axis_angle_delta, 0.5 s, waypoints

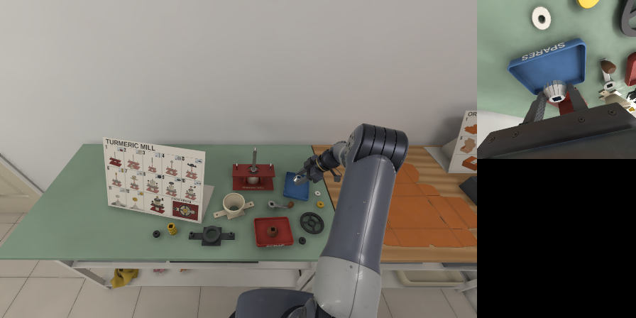R 628 -42 65, 9 52 -85, -99 16 0, 44. Base. Camera 23 161 781, 70 7 -71, 11 -99 0

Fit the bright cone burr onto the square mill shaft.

position: 0.5 5.3 11.7; rotation: 0.01 0.00 1.00 7.0; gripper: 3.0
base: 0.0 0.0 0.0
